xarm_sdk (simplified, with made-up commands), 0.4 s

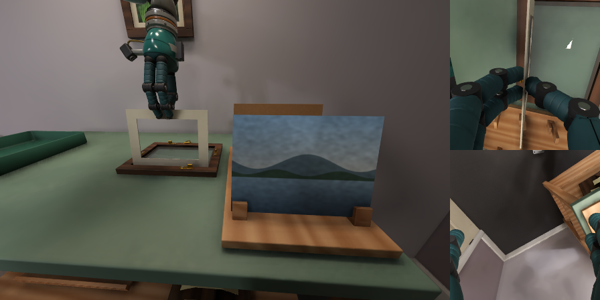R 264 -262 1077, 1 0 -100, 16 99 0, 126, tips 0 -75 146, 12 74 147, -12 74 147. L 429 293 932, -23 -10 -97, 90 35 -25, 0, tips 0 8 145, 12 -8 147, -12 -8 147. Base. Head 25 23. Camera 184 39 980, 84 39 -39, 42 -91 0
right.set_servo_cartesian([263.8, -261.7, 1077.0, 179.7, 0.3, 170.8])
right.set_gripper_position(850)
right.move_thumb(0.0, -74.9, 145.6)
right.move_index(11.5, 73.6, 146.7)
right.move_middle(-11.5, 73.7, 146.7)
left.set_servo_cartesian([429.4, 293.4, 932.1, -165.5, 0.4, 111.1])
left.set_gripper_position(0)
left.move_thumb(0.0, 7.9, 145.4)
left.move_index(11.5, -7.8, 146.8)
left.move_middle(-11.5, -7.8, 146.8)
base.move(0.0, 0.0, 0.0)
head.move(24.9, 22.9)

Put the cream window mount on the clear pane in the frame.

right.set_servo_cartesian([264.0, -261.5, 1077.0, 179.7, 0.3, 170.8])
left.set_servo_cartesian([449.8, 301.3, 917.0, -165.4, 0.3, 111.1])
left.set_gripper_position(125)
left.move_thumb(0.0, 21.8, 145.3)
left.move_index(11.5, -20.9, 146.5)
left.move_middle(-11.5, -20.9, 146.6)
